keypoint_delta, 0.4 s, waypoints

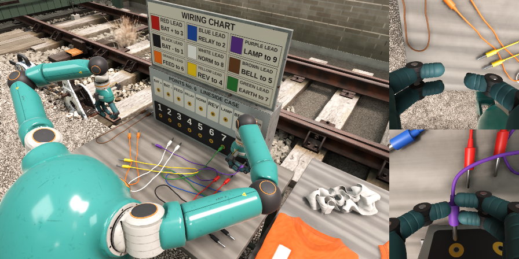R 190 805 765, 0 100 -1, -78 1 62, 5, tips 0 -12 131, 12 9 131, -12 12 130. L -358 674 945, 0 100 -1, 79 0 -62, 21, tips 0 20 129, 12 -19 131, -12 -19 131. Base. Camera 1705, 1 62 79, 100 -1 0

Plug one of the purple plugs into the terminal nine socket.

R503498504496500505504499498t500525478i500479485m500480488 L500500500504499496497499502t500500500i500500500m500500500 B500500500
